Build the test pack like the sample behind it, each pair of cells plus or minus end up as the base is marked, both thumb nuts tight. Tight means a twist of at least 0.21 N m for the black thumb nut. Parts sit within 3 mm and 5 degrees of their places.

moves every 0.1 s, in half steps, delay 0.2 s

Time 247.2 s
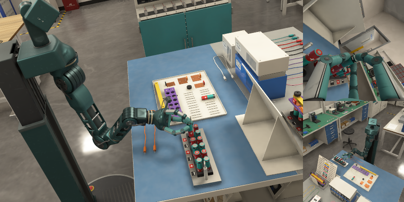C534 R506688467587498451456449426017t500481652i512507651m485509651e401722505

R500518503501500501500
hold
R500498500i494496497m513491492
R500500500i494496497m513491492
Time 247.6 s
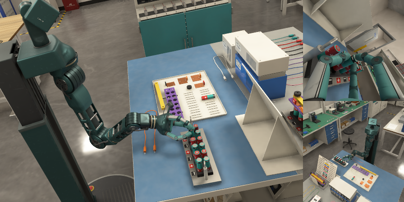C534 R506695469587500451457451424017t500481652i512507651m485509651e398722506

Ri494496497m513491492
Ri494496497m513491492
Ri494496497m513491492
Ri494496497m513491492
Ri494496497m513491492
Ri494496497m513491492
Ri494496497m513491492
R500502500i494496497m513491492
R497504500501500501500i494496497m513491492
R497508500i494496497m513491492
R499510499i494496497m513491492
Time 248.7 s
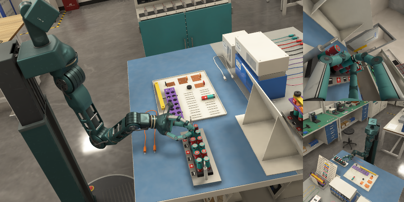C534 R506695469587500451457450424017t500481652i512507651m485509651e398722506

R500514500i494496497m513491492
R500512500i494496497m513491492
Ri494496497m513491492
R500502500i494496497m513491492
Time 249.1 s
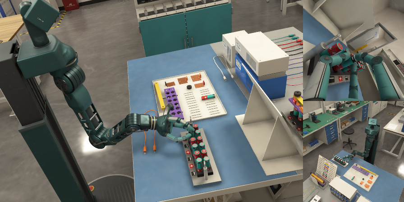C534 R506697469587501451458451424017t500481652i512507651m485509651e397722507

Ri494495497m513490492
Ri494495497m514490492
Ri494495497m513490492
R500506500i494495497m513490492
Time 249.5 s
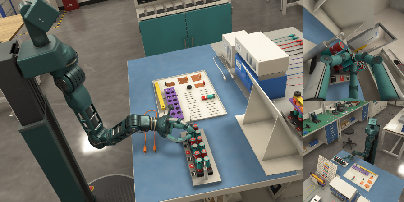C534 R506698469587501451458451424017t500481652i512507651m485509651e396722507

R500512500i494495497m513490492
R499514501i494495497m514490492
R499510501t500508496i496497497m510493494
Rt500503499i498499499m504497498
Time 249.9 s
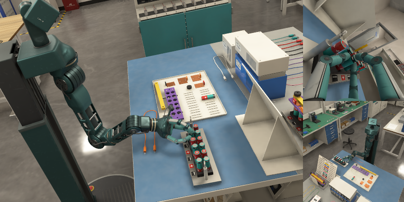C534 R506700469587501451458451424017t500481652i512507651m485509651e395722508

Rt500499500i501500500m499500500
Rt500499500i501501500
Rt500498500i502501500m499501500
Rt500498500i502501500m498501500
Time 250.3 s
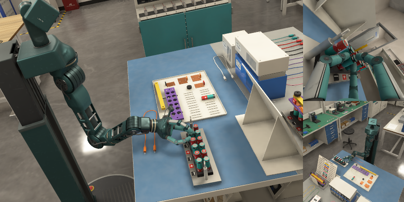C534 R506700469587501451457451424021t500479652i513508652m483510652e395722508

Rt500497500i503502500m497502500
Ri502501500
Rt500500499i504502500m499501500
Rt500501500i504503501
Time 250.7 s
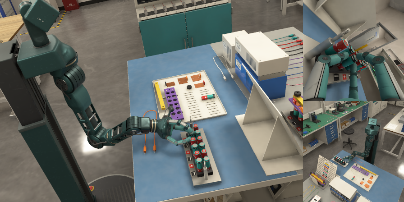C534 R506700469587501451458451424027t500476652i516509652m481511652e395722508

Rt500500501m499501500
Rt500499501i503502501m499501501
hold
hold
